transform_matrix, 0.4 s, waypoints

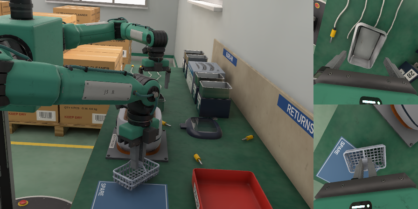R 487 -370 62, -1 1 -100, 62 79 0, 13. L 521 240 106, -1 0 -100, 93 36 -1, 110. Base. Camera 514 -1155 504, 2 94 -33, 100 0 7
right matrix: -0.785 0.619 -0.011 0.487 0.619 0.785 0.011 -0.370 0.015 0.002 -1.000 0.062; gripper: 0.013
left matrix: -0.364 0.931 -0.007 0.521 0.931 0.364 0.000 0.240 0.002 -0.007 -1.000 0.106; gripper: 0.110
base: 0.000 0.000 0.000

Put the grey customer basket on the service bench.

right matrix: -0.783 0.622 -0.012 0.487 0.622 0.783 0.012 -0.370 0.017 0.002 -1.000 0.050; gripper: 0.000
left matrix: -0.200 0.980 -0.013 0.516 0.980 0.200 0.001 0.248 0.004 -0.013 -1.000 0.100
